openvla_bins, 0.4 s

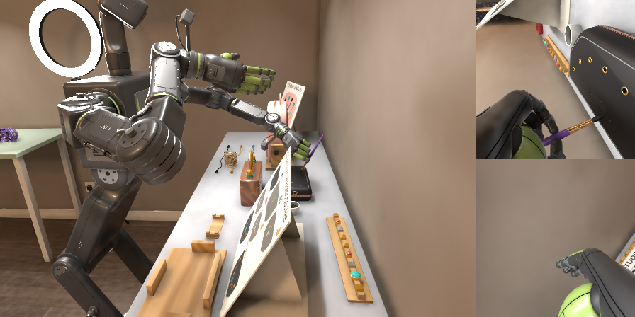R 37 -238 824, 63 -29 72, 73 53 -43, 96, tips 15 -12 123, 21 106 124, 4 106 125, -13 107 122, -28 104 102. L 283 4 1258, 84 55 6, 15 -33 93, 0, tips 17 -35 106, 19 -54 108, 7 -45 63, -10 -43 56, -22 -42 51. Base. Camera 577, -5 -94 -35

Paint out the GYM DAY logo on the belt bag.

128 128 128 128 128 128 255 128 128 128 128 128 128 128 128 128 128 128 128 128 128 128 125 135 110 128 128 128 0 128 128 128 128 128 128 128 128 128 128 128 128 128 128 128 128 128 128
